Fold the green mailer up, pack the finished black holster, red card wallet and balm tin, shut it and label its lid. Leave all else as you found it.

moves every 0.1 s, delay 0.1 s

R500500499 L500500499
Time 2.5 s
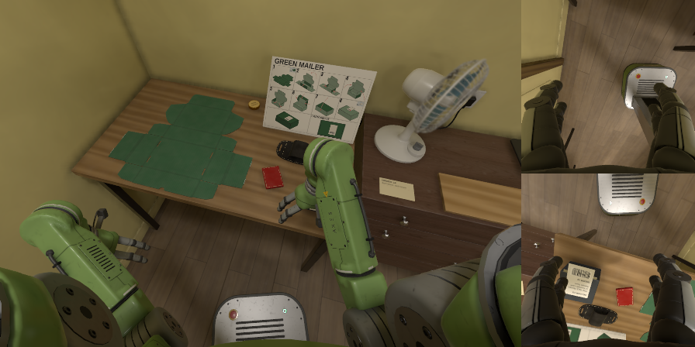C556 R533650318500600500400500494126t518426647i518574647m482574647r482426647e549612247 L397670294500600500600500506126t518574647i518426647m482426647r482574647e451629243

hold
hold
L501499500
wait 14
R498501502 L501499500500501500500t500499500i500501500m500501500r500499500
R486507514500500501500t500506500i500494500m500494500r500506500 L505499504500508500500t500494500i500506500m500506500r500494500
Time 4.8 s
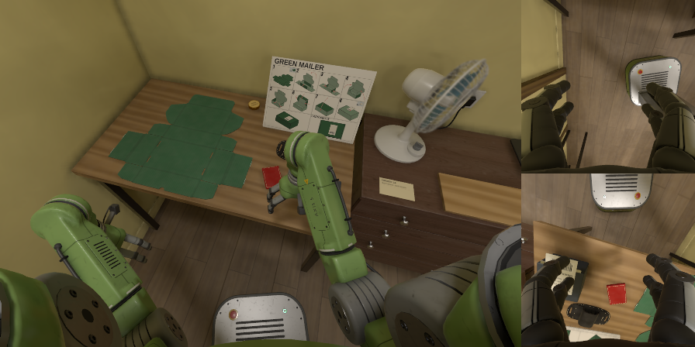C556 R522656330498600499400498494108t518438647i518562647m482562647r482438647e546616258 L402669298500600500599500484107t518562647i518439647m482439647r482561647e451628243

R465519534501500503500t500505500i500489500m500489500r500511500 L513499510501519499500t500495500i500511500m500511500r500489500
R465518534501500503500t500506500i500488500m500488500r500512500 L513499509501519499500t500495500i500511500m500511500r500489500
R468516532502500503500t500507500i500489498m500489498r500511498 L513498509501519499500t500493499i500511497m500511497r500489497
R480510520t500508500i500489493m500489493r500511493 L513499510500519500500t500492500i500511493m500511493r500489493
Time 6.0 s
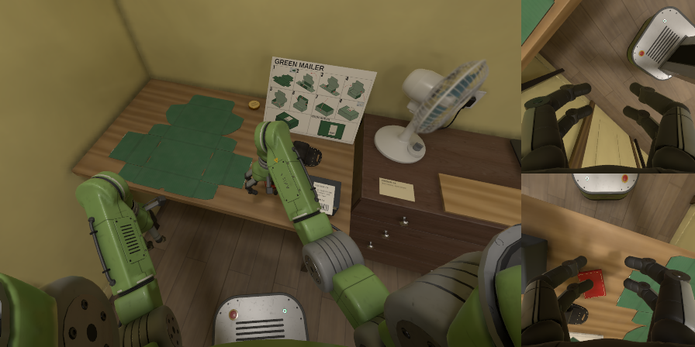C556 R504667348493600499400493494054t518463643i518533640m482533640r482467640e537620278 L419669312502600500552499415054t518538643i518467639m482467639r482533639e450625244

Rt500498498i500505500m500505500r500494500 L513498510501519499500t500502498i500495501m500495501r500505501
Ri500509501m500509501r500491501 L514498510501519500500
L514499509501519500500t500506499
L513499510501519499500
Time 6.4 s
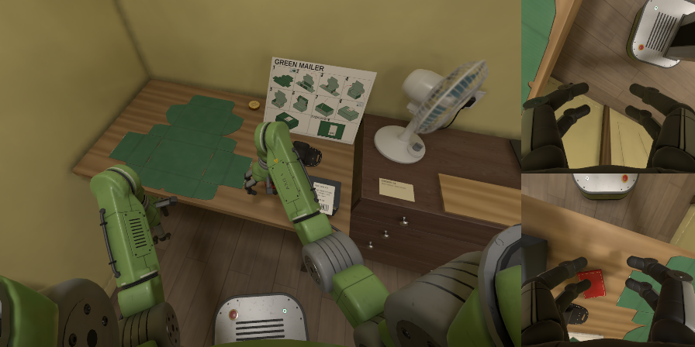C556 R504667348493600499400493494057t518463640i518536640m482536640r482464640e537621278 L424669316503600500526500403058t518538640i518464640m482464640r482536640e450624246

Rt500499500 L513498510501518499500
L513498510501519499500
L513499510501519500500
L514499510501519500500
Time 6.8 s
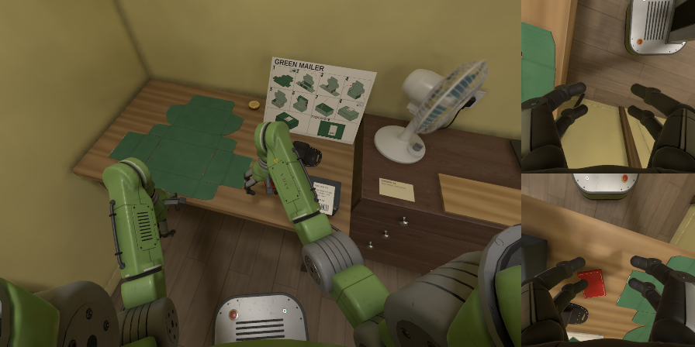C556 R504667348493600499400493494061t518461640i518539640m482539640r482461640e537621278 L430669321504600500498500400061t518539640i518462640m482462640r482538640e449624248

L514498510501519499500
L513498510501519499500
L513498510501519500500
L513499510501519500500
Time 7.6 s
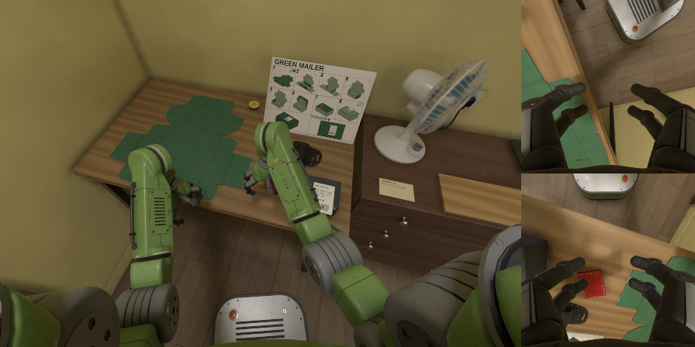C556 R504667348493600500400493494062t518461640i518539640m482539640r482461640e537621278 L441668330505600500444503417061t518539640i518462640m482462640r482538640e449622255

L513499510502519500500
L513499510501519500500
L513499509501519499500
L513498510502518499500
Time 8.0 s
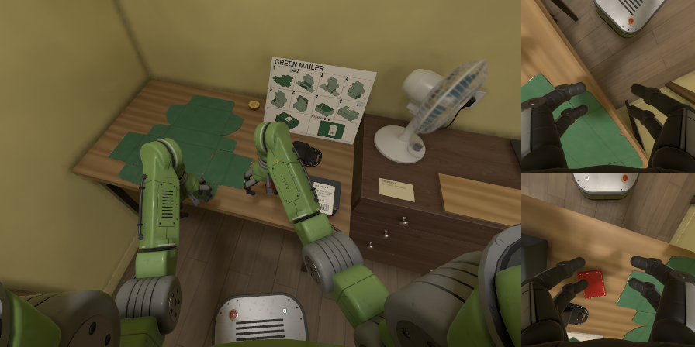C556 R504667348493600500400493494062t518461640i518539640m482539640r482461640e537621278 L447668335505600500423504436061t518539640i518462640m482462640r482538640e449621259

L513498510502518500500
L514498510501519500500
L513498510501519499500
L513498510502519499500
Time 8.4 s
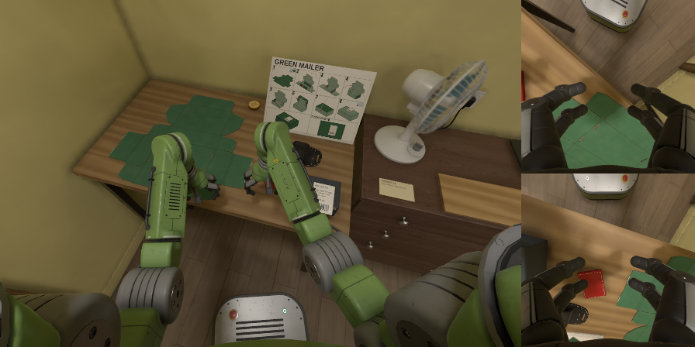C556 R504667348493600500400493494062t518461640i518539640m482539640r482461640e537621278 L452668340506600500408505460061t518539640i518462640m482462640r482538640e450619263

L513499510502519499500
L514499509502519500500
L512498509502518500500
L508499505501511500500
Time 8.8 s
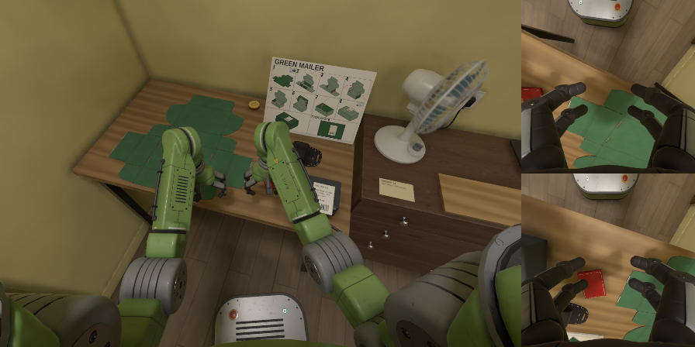C556 R504667348493600500400493494062t518461640i518539640m482539640r482461640e537621278 L458667344507600500401507488061t518539640i518462640m482462640r482538640e451618267

hold
hold
hold
hold
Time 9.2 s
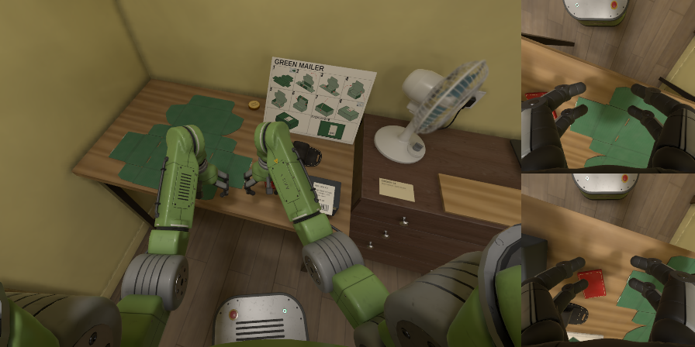C556 R504667348493600499400493494062t518461640i518539640m482539640r482461640e537621278 L459667345507600500400507494061t518539640i518462640m482462640r482538640e451618269

hold
R501499498 L500499498
hold
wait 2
B501502499
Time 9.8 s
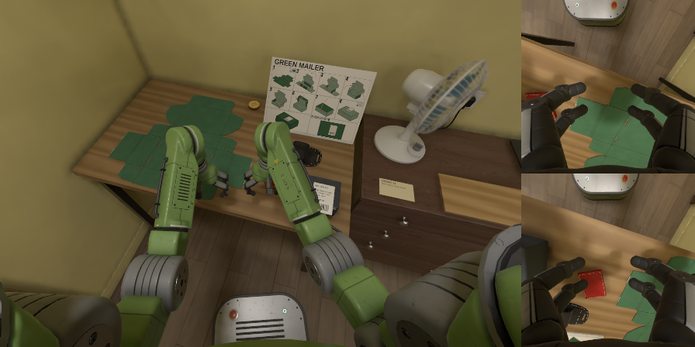C556 R504667348493600500400493494062t518461640i518539640m482539640r482461640e537621278 L459667345507600500400507494061t518539640i518462640m482462640r482538640e451618268

B503507497
B507514494
R498500500 B511522491
B514530488
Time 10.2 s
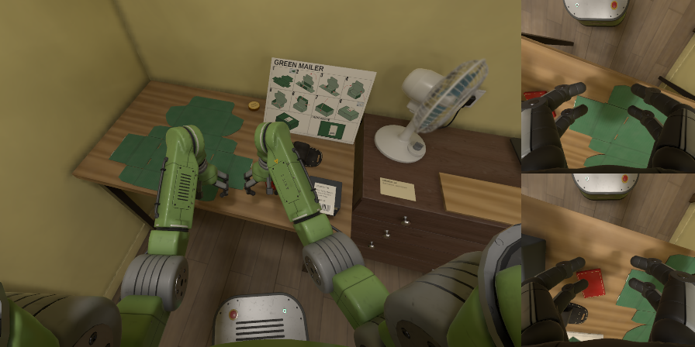C556 R503667348492600500400492494062t518461640i518539640m482539640r482461640e536621278 L458667345506600501400506494061t518539640i518462640m482462640r482538640e451618269

B517538485
B521543483
B524548481
B526553478
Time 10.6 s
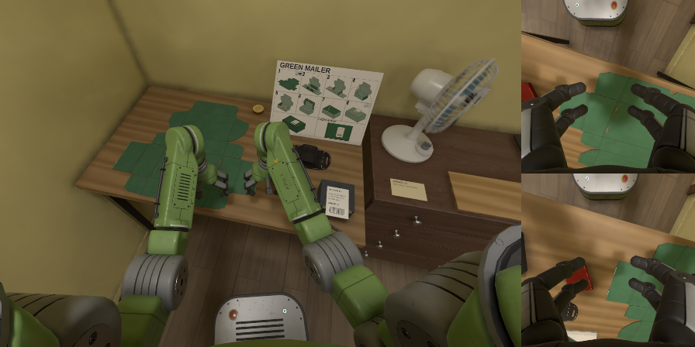C556 R504667348493600500400493494062t518461640i518539640m482539640r482461640e539621278 L459667345507600501400507494061t518539640i518462640m482462640r482538640e453618268

B527557476
B529560475
B531563474
B532565474
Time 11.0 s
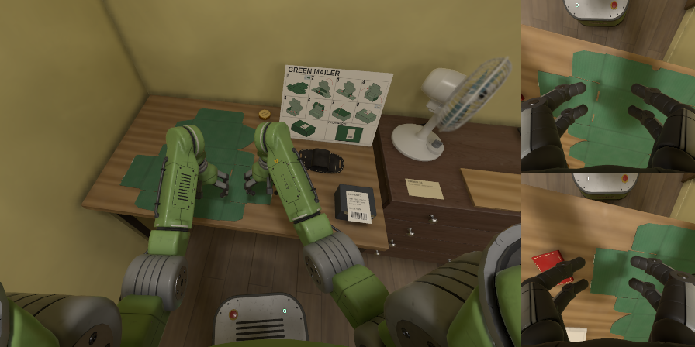C556 R504667348493600500400493494062t518461640i518539640m482539640r482461640e540621277 L459667345507600501400507494061t518539640i518462640m482462640r482538640e454618267

B532565474
B531564474
B530562474
B529560475
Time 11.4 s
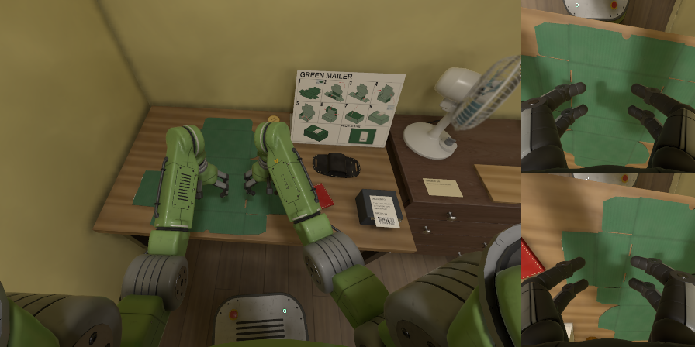C556 R504667348493600499400493494062t518461640i518539640m482539640r482461640e541621277 L459667345507600500400507494061t518539640i518462640m482462640r482538640e455618267

B528557477
B526553478
B523548480
B520542483
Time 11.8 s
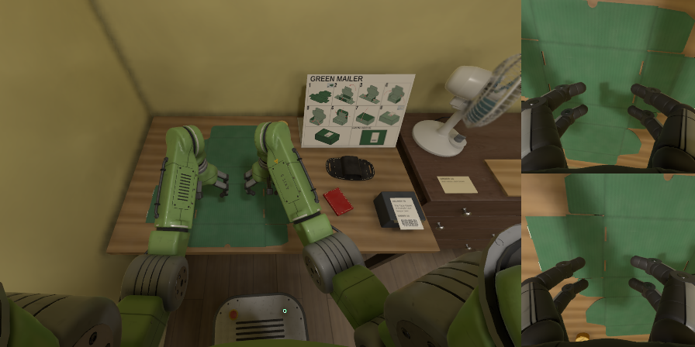C556 R504667347493600499400493494062t518461640i518539640m482539640r482461640e540621277 L459667345507600500400507494061t518539640i518462640m482462640r482538640e455618267

B517536486
B514529488
B511522490
B507514494
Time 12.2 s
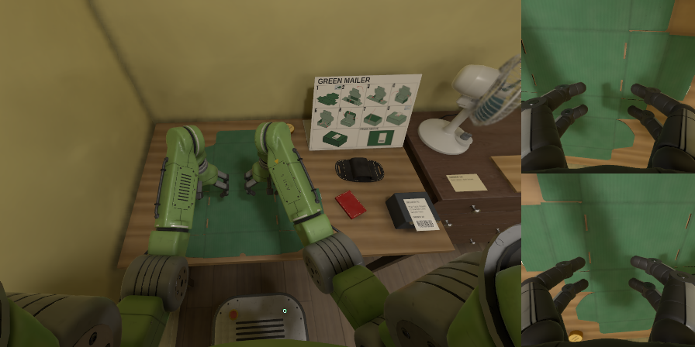C556 R505667347493600499400493494062t518461640i518539640m482539640r482461640e539621277 L460667345507600500400507494061t518539640i518462640m482462640r482538640e454618267

B503506498
hold
hold
R504519501 L504519501
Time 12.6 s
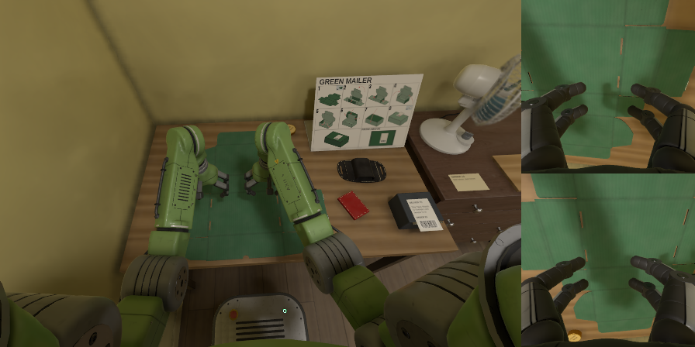C556 R504667347493600499400493494062t518461640i518539640m482539640r482461640e538621277 L459667345507600500400507494061t518539640i518462640m482462640r482538640e452618268

R505540504 L505540504
R505549505 L506549506
R505545505 L506545506
R505536502 L505536503501501500500
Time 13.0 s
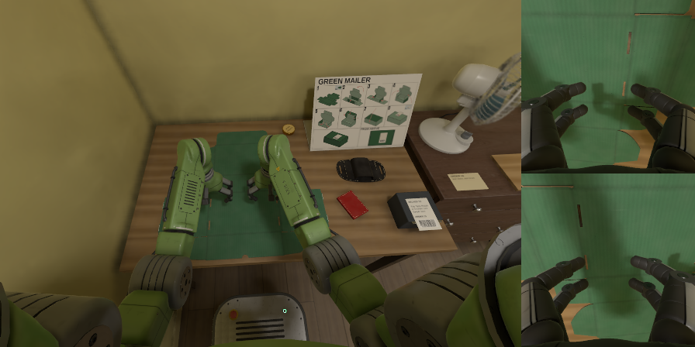C556 R506683349493600499400493494062t518461640i518539640m482539640r482461640e538625278 L461683347507600500400507494061t518539640i518462640m482462640r482538640e452623269

R503525500 L503526500
R502518498 L501519498
R502514500 L502514500
R509509506 L508508507
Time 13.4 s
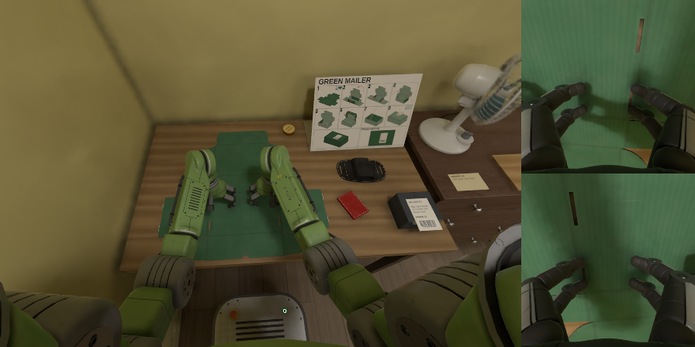C556 R507694350493600499400493494061t518462640i518539640m482539640r482461640e538629278 L462694347506600500400506495061t518539640i518462640m482462640r482538640e452627270

R516507513 L516506513
R521506518t500497501 L521506518
R522506519500500501500t500495502 L523505519
R522505519r500496501 L523505518
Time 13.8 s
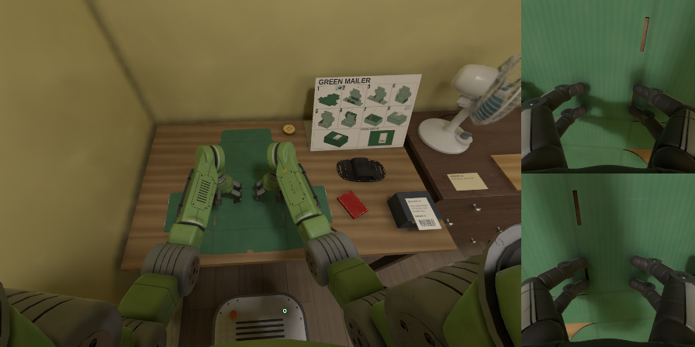C556 R514694356494600500400494495058t519465638i518539640m482539640r482464639e539628283 L468694354505600500400505494064t518542639i518462640m482462640r482540640e455626277

R521505516t500494503 L522505516t500496501
R515505509t500493503r500495501 L515505509t500495501
R507504503t500492503r500494501 L506504503t500494501
R502497499t500491502r500494501 L500497499t500493501
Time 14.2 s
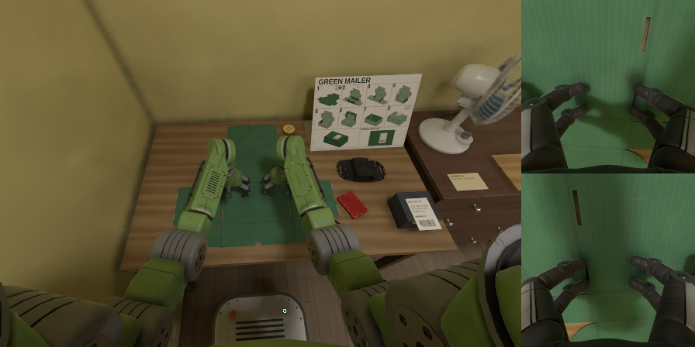C556 R520694362494600500400494495058t518464639i518539640m482539640r482463639e541627287 L475694359505600500400505494064t518542640i518462640m482462640r482540640e458624284

R503489499t500491502 L495488499
R514482507500500502500t500494501r500498500 L483481506501500497500t500498501
R527478516500500503500t500503500r500502500 L469478513501500497500t500502500
R536478522500500503500t500505499 L461479517500500497500
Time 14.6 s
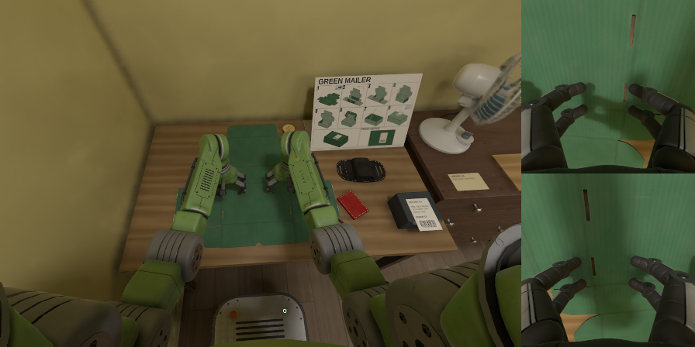C556 R523689363492600500400492495067t518455641i518539640m482539640r482458640e541626286 L469689360508600501400508495059t518536641i518462640m482462640r482539640e456623282

R539480525500500503500 L458480520500500497500t500502499
R540480527500500503500 L457480521500500497500
R537482524500500503500 L460482519500500497500
R523488514 L475488511e488487514
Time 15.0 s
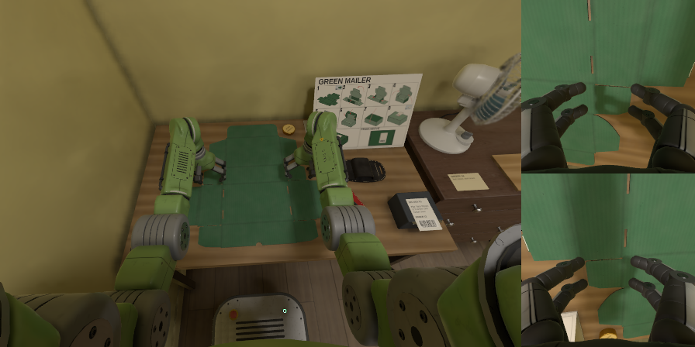C556 R540680374487599499401487495062t518460640i518539640m482539640r482460640e548620295 L452680369513599501401513495061t518538640i518462640m482462640r482539640e449618290

L491495503e496493506
R501498498 Le500498502
hold
R500499499500500500500
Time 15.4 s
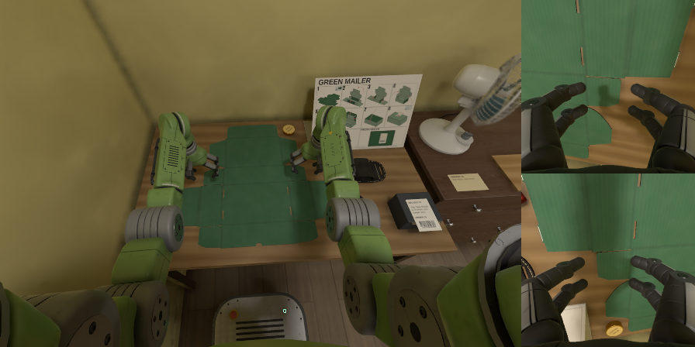C556 R544679376486599499401486495062t518461640i518539640m482539640r482460640e550618299 L448679371513599501401514495061t518539640i518462640m482462640r482539640e446615293

hold
L500500500
L500500500
hold
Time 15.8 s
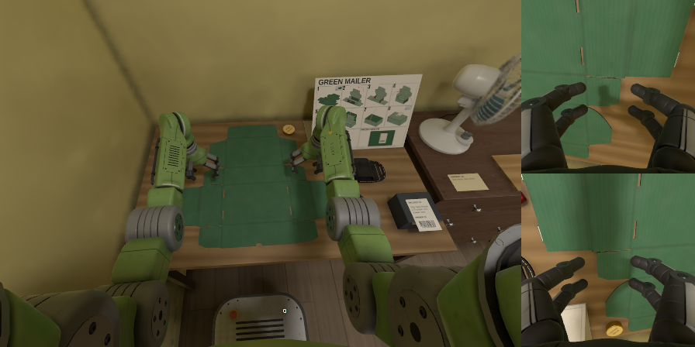C556 R544679376486599499401486495062t518461640i518539640m482539640r482460640e550617299 L448679371513599501401513495061t518539640i518462640m482462640r482539640e446615293

L500499499
hold
hold
R500505501t500504496i500495493m500495493r500506493 L499505501t500496495i500505492m500505492r500495492
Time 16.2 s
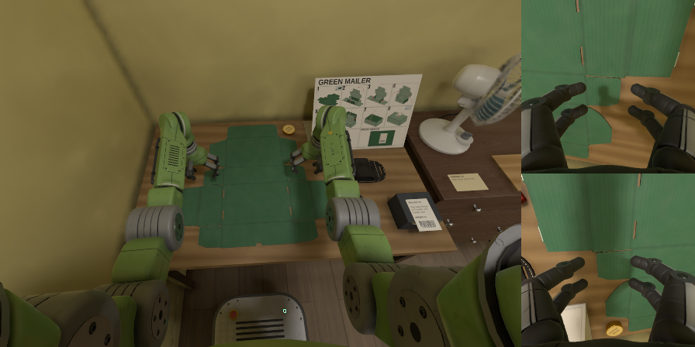C556 R544679376486599499401486495062t518461640i518539640m482539640r482460640e550617299 L448679371513599501401513495061t518539640i518462640m482462640r482539640e446615293

R501510503t500511490i500489490m500489490r500512490 L498509502500500499500t500489491i500511491m500511491r500489491
R501512504t500511491i500489492m500489492r500512492 L497511503t500489492i500511492m500511492r500489492
R502511504t500508495i500490496m500490496r500510496 L497511503i500510496m500510496r500489496
R502511504 L497511503r500494499
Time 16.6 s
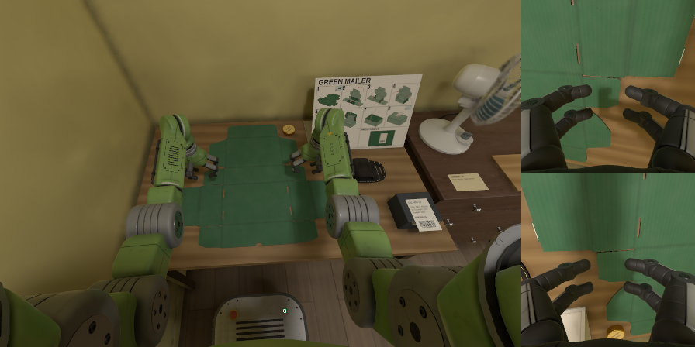C556 R544683378486599499401486494041t518471631i518528631m482528631r482472631e550618300 L447683372514599500401514495040t518528632i518472631m482472631r482528631e445615295

R501511503500500501500t500502500i500495500m500495500r500506500 L497512503501499499500t500498500i500505500m500505500r500495500
R501511503t500503500i500496500m500496500 L497511503t500498500i500504500m500504500r500496500
R502511503t500506500i500497500m500497500r500503500 L497511502t500497500
R502512503501500500500t500505498i500496498m500496498r500504498 L497511503t500496500i500501500m500501500r500499500
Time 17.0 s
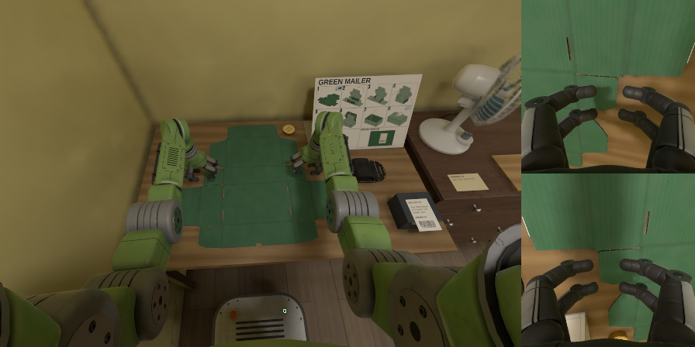C556 R545689380485599499401485495031t518475631i518522631m482522631r482478631e551617303 L446688374515599501401515494031t518525631i518478631m482478631r482522631e444616297

R501511504t500501500i500499500m500499500r500501500 L497511503500500499500t500494499i500503499m500503499r500497499
R501512503500500501500t500500499i500498499m500498499r500503499 L498511503t500498500i500501500m500501500r500499500
R500511502t500503498i500492497m500492497r500507497 L498511502501500499500t500499499i500503499m500503499r500497499
R500511501500500502500t500501500i500499500m500499500r500501500 L500511500501500498500i500499500m500499500r500501500
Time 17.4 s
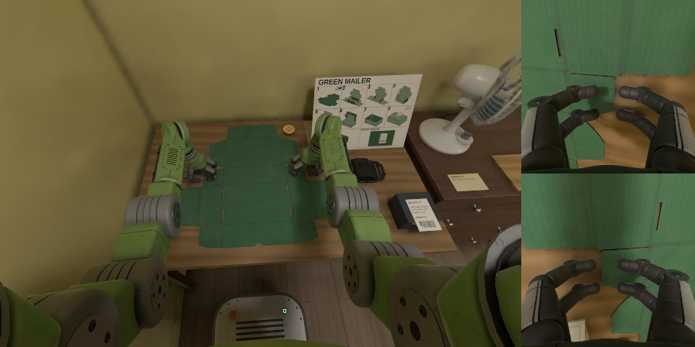C556 R545694382484599499401484495026t518478630i518520630m482520630r482481630e552617306 L445694376516599501402516494024t518521631i518480630m482480630r482520630e443615300

R499510499501500503500t500501501i500502501m500502501r500497501 L501511499500500497500r500501500
R497506498 L503506499t500500501
R495501498r500497501 L505501499501500499500t500500501
R494501498 L507500499
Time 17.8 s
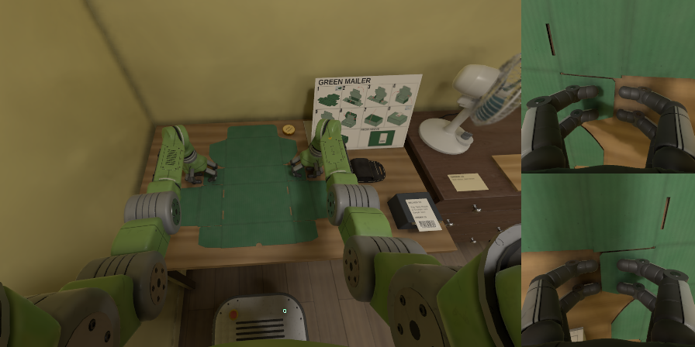C556 R544697382482598499402482494024t518480630i518520630m482520630r482480630e552617307 L445697376519598501402519494025t518521630i518480630m482480630r482520630e443615302

R493501498 L507500499
R493501498r500499501 L507500499
R492499498t500500501 L507499499
R492492498r500501500 L508492499t500497500r500498500
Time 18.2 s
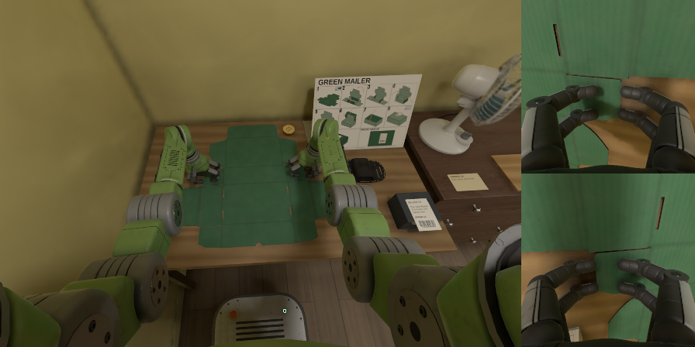C556 R543697382482598500402482494027t518477631i518520630m482520630r482477631e551617308 L447697377519598502402519494028t518523631i518479630m482479630r482523631e444616301

R491484498t500504499r500503499 L508483499t500496499r500497499
R490478498r500505498 L510477499t500493497i500504499m500504499r500493497
R487476496r500505497 L513477499t500490495i500507497m500507497r500489494
R483479496t500508497i500496499m500496499r500508496 L517479498t500489495i500508497m500508497r500487494
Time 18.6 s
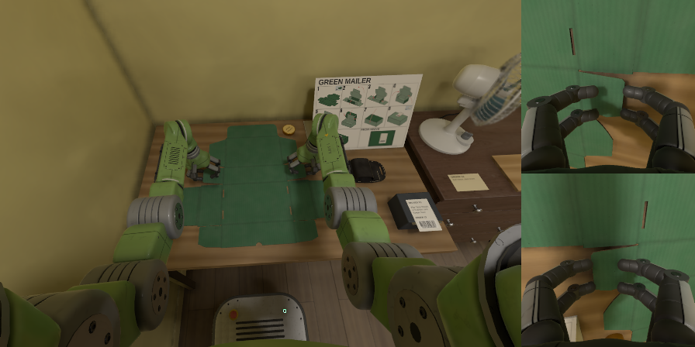C556 R541690382482598500402482494031t518473633i518520630m482520630r482474633e550617305 L449690377519598502402519494029t518526632i518481630m482481630r482525632e445615299

R480483496t500509496i500495498m500495498r500509496 L520483498t500492497i500502499m500502499r500492497
R478487496 L523488499t500495500
R477492496t500506499 L523493499t500499502
R476499496 L524499499t500498502i500501500m500501500r500498501
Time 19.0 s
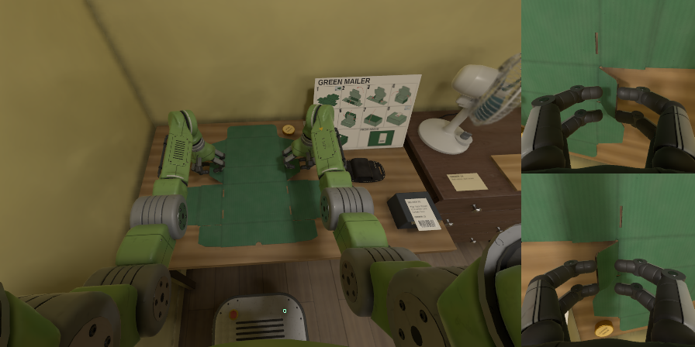C556 R534681383482598500402482494020t518480628i518516629m482516629r482481628e548616306 L456681378519598502402519494017t518518627i518485628m482485628r482517627e447614300

R475507496t500502502i500498500m500498500r500502501 L523507499t500500503i500500501m500500501r500499502
R474515495t500501502i500498499m500498499r500502501 L524515499t500502504i500498501m500498501r500501503
R474523495t500499505i500499500m500499500r500499504 L526522499t500505505r500504504
R473527495498500501500t500495507i500502501m500502501r500496506 L527527499t500507507i500497501m500497501r500507506
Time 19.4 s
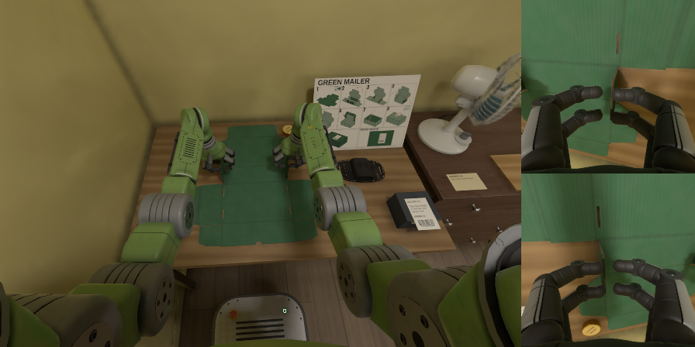C556 R524681383482598501402482494010t518488623i518514628m482514628r482489623e544616307 L465680380519598503402519494011t518512623i518484629m482484629r482511624e451613303

R474519500t500494505i500506503m500506503r500492506 L526522502t500505504i500496502m500496502r500507505
R476514498r500493504 L524514501r500505503
R481513495t500497501r500493503 L519513496t500502501r500504502
R490507495i500502500m500502500 L511507496i500499500m500499500
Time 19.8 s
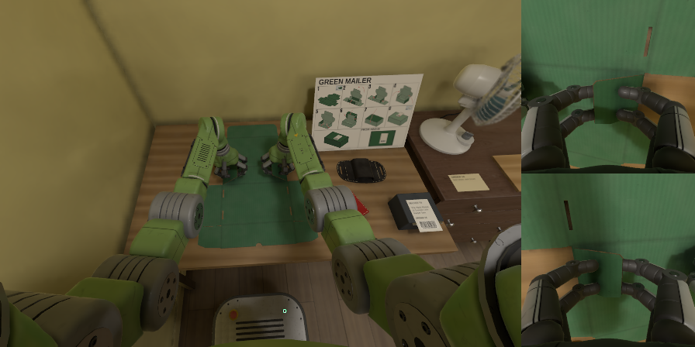C556 R515691380482598499402482494024t518480630i518520632m482520632r482480630e539617304 L475691378519598501402519494025t518521630i518480632m482480632r482521630e456615300

R502496498500500500500t500500501i500500498m500500498 L498497498500500500500
Lm500502497r500501502
Rr500500501 Li500502498r500500501
R500501499r500502499 Lm500501500r500499500
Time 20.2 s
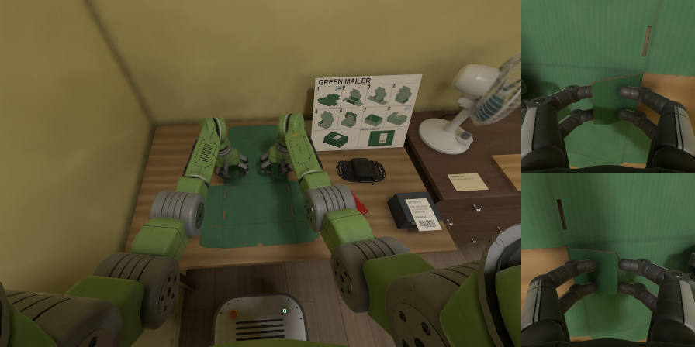C556 R514690381482598499402482495026t518479631i518521631m482521631r482476632e539617306 L475691378518598501402518494026t518521630i518479631m482479630r482523631e456615302

Ri500499500m500499500r500503499 L500499499t500500501i500501500r500498499
Rt500501500
Rr500503499 Lr500498499
R499502499 L502502499
R492515497500500501500m500498499r500502499 L509514498500500499500
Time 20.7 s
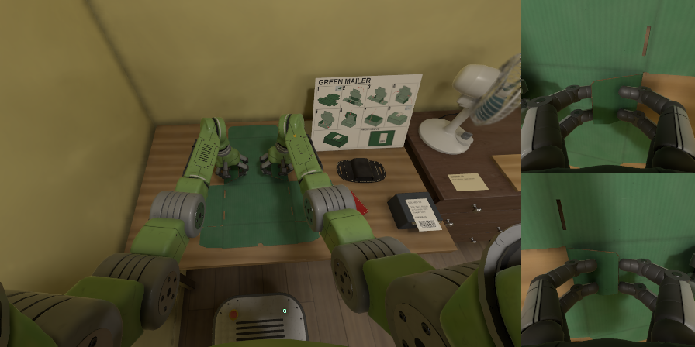C556 R514690381482598499402482495026t518479631i518521631m482521631r482479631e539617306 L475690378518598501402518494025t518521631i518480631m482479631r482521631e456615302

R485527496500500502500i500498499r500502500 L516526498
R488521497i500499499r500501500 L513523497500500499500t500500502i500502498m500502498
R494512497m500501500r500499502 Li500506496m500506496r500501505
Rm500501500 Lt500500507i500507494m500508494
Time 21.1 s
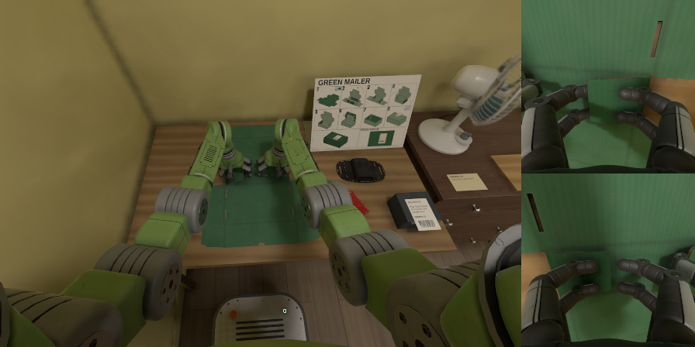C556 R511695382482598500402482494024t518480628i518520630m482520630r482481629e537616309 L478695381517599502402517494030t518520626i518474634m482474635r482520626e458614306

R498509497t500500504r500499503 L505508496t500501508i500508494m500509493r500501507
R504491497 L500490496t500501509i500509493m500509492r500502508
R512471498 L492471496t500501509i500509493m500510492r500502509
R525458501t500500502 L478462495t500501507i500508493m500509493
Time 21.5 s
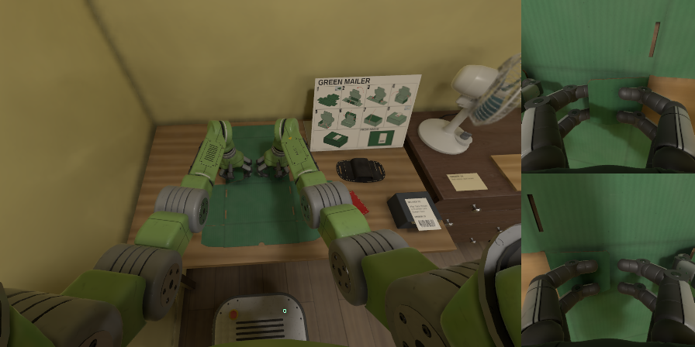C556 R511694381482598499402482494024t518480631i518520630m482521630r482480630e537617308 L478693380517599501402517495027t518520628i518476632m482476632r482520628e458614304

R534458499 L468461494i500504497r500501502
R543468498t500500499r500500499 L458469493t500500498i500498502m500498502r500499497
R546480497 L455480491t500500496i500496504m500496504
R538491486499500499500 L463492481499500500500t500500496m500495504r500499497
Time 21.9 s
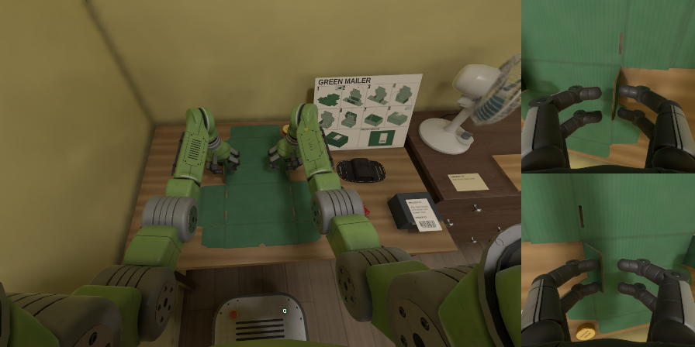C556 R524679380480598499402480494024t518480632i518520630m482521630r482479631e544616303 L466678377519598502402519494021t518521635i518483627m482484626r482522634e452614298

R526498471t500500499 L477499469498500501500i500498502
R516502457498499498500 L490503456497500501500
R509504448497499498500 L498504447497500501500
R506505445497500498500 L501505444497501502500
